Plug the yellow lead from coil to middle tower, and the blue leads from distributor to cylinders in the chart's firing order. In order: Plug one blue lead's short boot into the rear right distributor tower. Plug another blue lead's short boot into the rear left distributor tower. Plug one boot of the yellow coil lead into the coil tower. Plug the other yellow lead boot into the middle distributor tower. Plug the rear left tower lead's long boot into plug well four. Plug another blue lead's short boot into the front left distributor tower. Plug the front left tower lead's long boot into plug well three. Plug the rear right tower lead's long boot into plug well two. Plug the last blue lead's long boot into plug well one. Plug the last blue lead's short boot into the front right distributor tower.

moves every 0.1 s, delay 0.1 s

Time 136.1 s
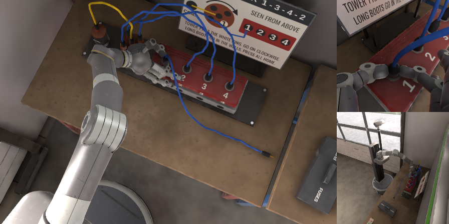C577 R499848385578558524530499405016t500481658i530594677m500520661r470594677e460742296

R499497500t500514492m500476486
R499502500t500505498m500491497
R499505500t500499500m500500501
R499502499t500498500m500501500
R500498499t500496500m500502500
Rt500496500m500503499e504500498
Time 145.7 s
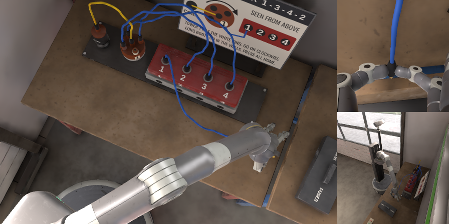C577 R598867297540591495544485588010t500480657i530608670m500513660r470598675e498747263

R485481500513518494500t500510495m500484491r500497501
R482481500513518494500t500512494i500499500m500482489
R480482502514518495500t500513493i500502499m500479487
R478482502515518495500t500515492i500502499m500477485
R475482503515517494500t500516491i500499501m500474483
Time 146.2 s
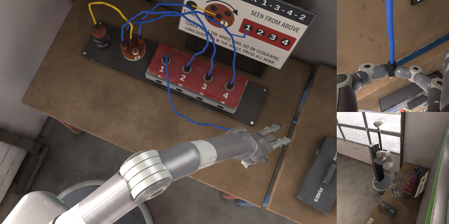C577 R589857298549587503567460562010t500480657i530605672m500513660r470594677e487731266

R473482504515516494500i500500499
R472481505516516494500i500501499
R471481505518515494500
R469482508519513494500
R468482510519512495500
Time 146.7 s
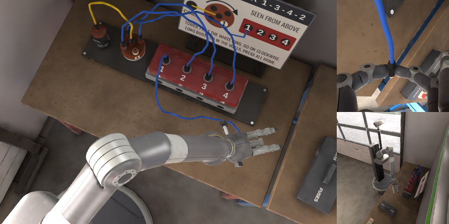C577 R575846300561578514575438522009t500480657i530603673m500513660r470594677e469718273

R467483513520511497500
R466484515521510499500
R465485518522508501500
R463486522523506502500
R462487525523504504500
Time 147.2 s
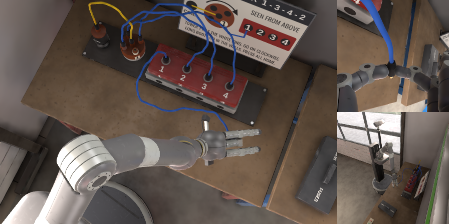C577 R553835308568566532574437476009t500480657i530603673m500513660r470594677e457705266

R461487528522502505500
R461487531520500506500e497490485
R461488533518497506500e497492489
R461489534516496506500
R462490534514495507500
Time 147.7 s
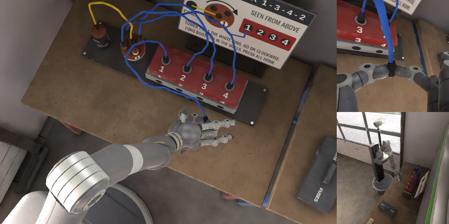C577 R533829322562558552578457455009t500480657i530603673m500513660r470594677e456700259

R463491536512494506500
R463491537511493506500
R463492537509493505500t500515491m500476484
R465493537508493505500
R465494539507493504500
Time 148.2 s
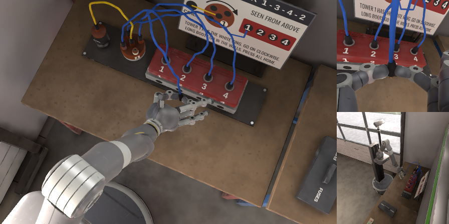C577 R509823344548551571587478457009t500480657i530603673m500513660r470594677e454699258

R466494540506493503500t500512493i500503498m500481488r500497501
R466495540506493503500t500508496m500486492
R466496540506492503500t500507496m500488493r500499500
R467497540506492503500t500508496i500505497m500487493r500501500e500510516
R468498541507492502500r500502499e501513518
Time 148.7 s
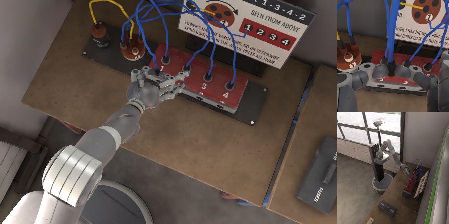C577 R489820366535545582594488467010t500480657i530602674m500513660r470592677e453702265

R468501542508491502500e507517519
R471504541508491503500m500487492e511521521
R476510536508492504500t500510495m500484491r500501500
R480517528506494504500t500512494m500482489
R489519516504497503500t500513492m500479486r500501500
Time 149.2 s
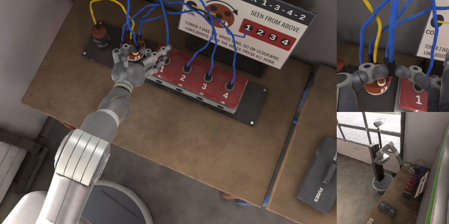C577 R473822386520535591598497479010t500480657i530607671m500513660r470594676e456711275

R497517505502499502500t500515491m500477484
R500510499t500516490m500474482
R501503499t500513492m500479486r500498500
Rt500510494i500498501m500484490r500495502
Rt500507496m500488493
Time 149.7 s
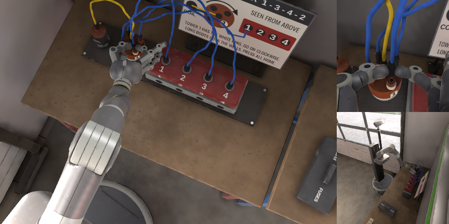C577 R470829390517533593598501482010t500480657i530607671m500513660r470594677e460718280

Ri500499500r500499500
Ri500499500r500502499
Ri500497501r500503499
Ri500496502r500503499
Ri500495503
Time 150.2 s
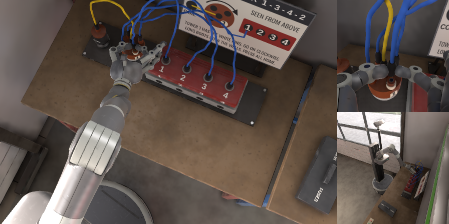C577 R470829390517533593598501482010t500480657i530602673m500513660r470593677e460718280

R500502498498500500500i500495502
R500504497497499500500
R500505499
R501506501i500497501
R501506502
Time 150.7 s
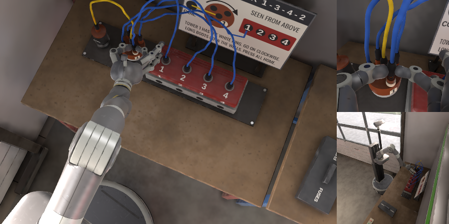C577 R470831389516535592599500483010t500480657i530597675m500513660r470594677e460718280

R501506503
R500506501
R500507500
R500506500t500508496m500487493
Rt500510495m500484491
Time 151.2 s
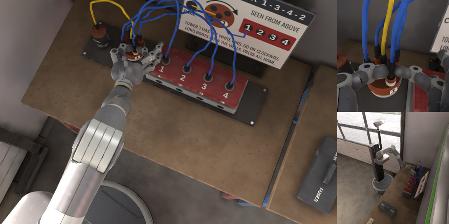C577 R470834390516535592599500483010t500480657i530595676m500513660r470594677e461721282

Rt500512494m500482489
Rt500513492m500479487
Rt500515491m500477485
hold
R500503500t500516490m500475483
R500508500
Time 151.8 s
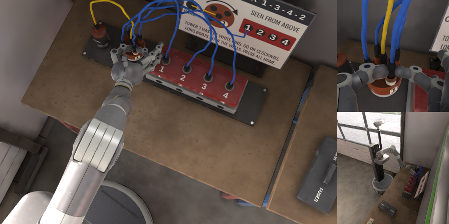C577 R470834390516535592599500483010t500480657i530595676m500513660r470594677e461722282

R500513500
R500516499t500516491
R501517500499500500500
hold
R501513499
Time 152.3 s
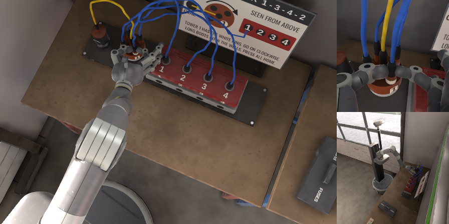C577 R470836390516534593599499483010t500480657i530595676m500513659r470594677e463724284

R501509499
R500505499499501500500
R500501499
R500499500e495497500
hold
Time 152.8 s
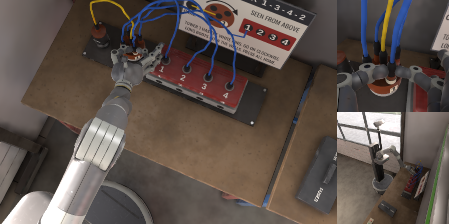C577 R470836390517535592598499483010t500480657i530595676m500513660r470594677e461723283

Rt500515491
R501499500t500512494i500497501m500480488r500498501
Rt500509496i500495502m500485491r500495502
Rt500507497i500497501m500487493r500497501
Ri500500501r500500499
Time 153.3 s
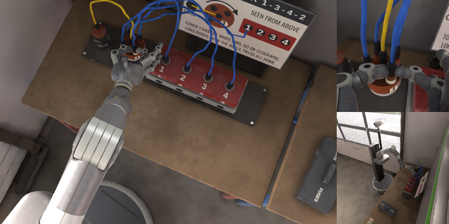C577 R470836390517535592598499483010t500480657i530591677m500513660r470590678e461723283

R500502500t500503498i500501500m500494497r500502499
R500506500t500500499i500501499m500501500
R500504500t500498500m500502500
R500500500t500497500m500503500
Rt500496500m500504500
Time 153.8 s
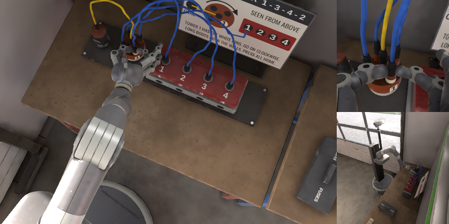C577 R470836390517535592598499482014t500478657i530592677m500515660r470593677e461723283

Rt500493501i500512494m500508500r500512494
R500499500t500496501i500523488r500521489
Rt500499501i500520489r500517491
Ri500518488r500525484
R502499492t500501500i500512491r500522486
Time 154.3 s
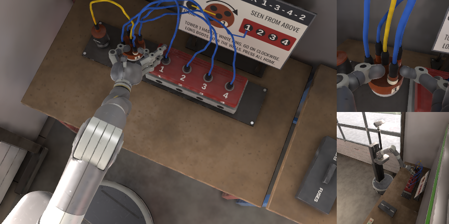C577 R469836390516535592599500483026t500474658i530613666m500523660r470600674e461723283

R501498483i500509493r500524484
R501497475497502500500r500525481
R500498473495502501500i500504497r500524480
R492501475491501502500r500508492
R488507475485502504500r500502498
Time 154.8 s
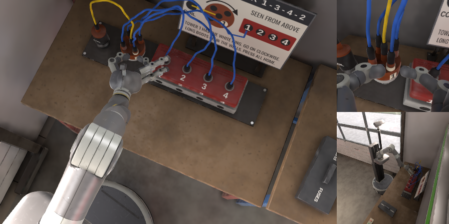C577 R468835380516539590599500483025t500475657i530625657m500523660r470626656e461718279

R485513470481503506500r500497502
R482519464479503506500
R480522461479503506500e475482493
R479522460480503507500e475485496
R479519461480504507500e473486497
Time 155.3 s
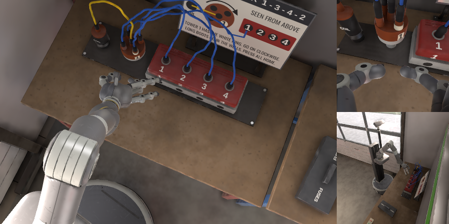C577 R459844361515570570597502478025t500475657i530624658m500523660r470624656e450706273

R478515462480505506500r500500501e469487497
R480511468480504505500
R484507475481503504500
R489504483486502503500r500499501
R492503488491501501500
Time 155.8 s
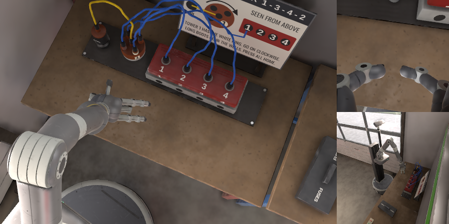C577 R449852341511591540595501470025t500475657i530624658m500523660r470625657e432700271

R496503492495500500500
hold
hold
hold
hold
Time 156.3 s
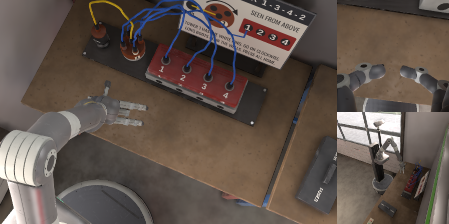C577 R448852339511593536595500470025t500475657i530624658m500523660r470625657e428700272

hold
hold
hold
hold
hold
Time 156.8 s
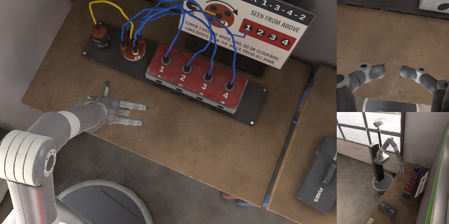C577 R448852339511593536595500470025t500475657i530624658m500523660r470625657e428700272

hold
hold
hold
hold
hold
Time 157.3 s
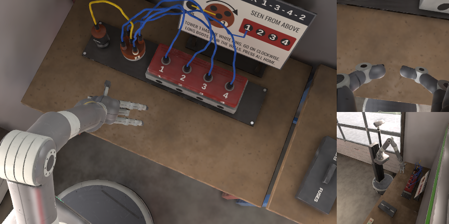C577 R448852339511593536595500470025t500475657i530624658m500523660r470625657e428700272

done
